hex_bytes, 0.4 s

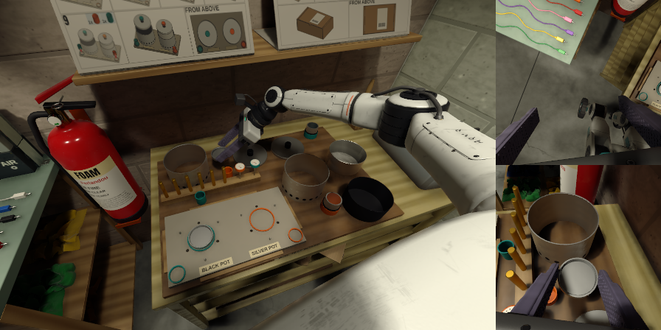R -89 483 517, -67 75 1, 1 -1 100, 63. L -447 172 13, 0 100 0, 63 0 78, 128. Base. Head -26 47. Camera 1329, 0 73 68, 100 0 0

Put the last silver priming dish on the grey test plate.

7F74AA4CD75A80A8AF891800800800800800800000800800800800800
